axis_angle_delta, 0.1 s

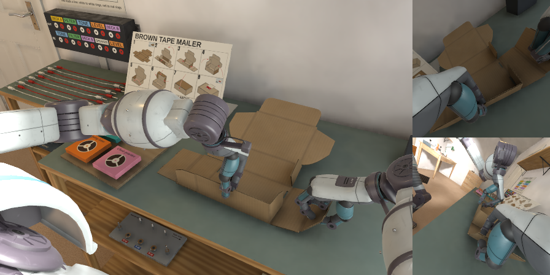R 644 -377 43, 1 27 -96, 1 96 27, 0, tips 25 42 132, 28 64 135, 9 56 79. L 615 -162 59, -27 -2 -96, -96 -4 27, 0, tips 20 -41 152, 26 -58 151, 6 -61 152. Base. Camera 56 -500 710, 66 47 -59, 54 -84 -6

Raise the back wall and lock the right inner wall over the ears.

right position: 0.2 0.9 2.2; rotation: -1.00 0.02 -0.09 5.7; thumb: 0.1 1.4 -0.6; index: 0.3 -1.5 -1.0; middle: 0.0 0.0 0.0
left position: -0.1 0.0 -1.0; rotation: 0.61 0.79 0.05 0.5; thumb: 0.4 -2.8 -1.0; index: 0.2 1.2 -0.5; middle: 0.0 0.4 -0.2
base: 0.0 0.0 0.0
